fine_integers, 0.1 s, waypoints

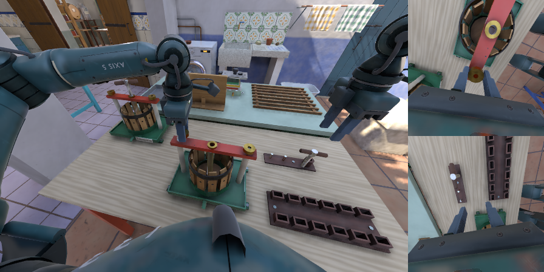R 433 -297 270, 0 -1 -100, -100 0 0, 44. L 408 109 235, -1 1 -100, -100 -4 1, 32. Base. Head 7 43. Camera 112 10 509, 73 9 -68, 12 -99 0
43277,-29712,27008,22123,-22149,144,4377,40810,10919,23488,-22612,21801,194,3219,0,0,0,1232,7495

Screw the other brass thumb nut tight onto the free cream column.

43283,-29717,27080,22034,-22247,117,4377,40917,11925,23451,-22608,21804,195,0,1,1,0,1316,7503
